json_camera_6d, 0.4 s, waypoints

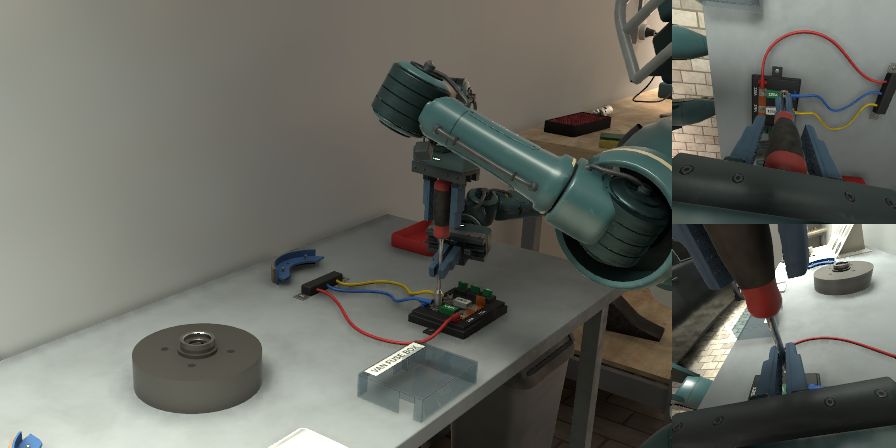R 180 80 1538, -46 54 -71, -88 -17 45, 6. L 183 -12 1511, -2 95 31, -69 -24 69, 46. Base. Camera 652, 2 -95 -31
{"right": {"position": [0.180, 0.080, 1.538], "rotation": [-0.124, -0.828, -0.547, -0.877, -0.166, 0.451], "gripper": 0.006}, "left": {"position": [0.183, -0.012, 1.511], "rotation": [-0.727, 0.203, -0.656, -0.687, -0.238, 0.687], "gripper": 0.046}, "base": [0.000, 0.000, 0.000]}

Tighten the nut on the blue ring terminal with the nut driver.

{"right": {"position": [0.180, 0.080, 1.538], "rotation": [-0.124, -0.828, -0.547, -0.877, -0.166, 0.451], "gripper": 0.007}, "left": {"position": [0.183, -0.012, 1.511], "rotation": [-0.580, 0.246, -0.777, -0.815, -0.193, 0.547], "gripper": 0.000}, "base": [0.000, 0.000, 0.000]}
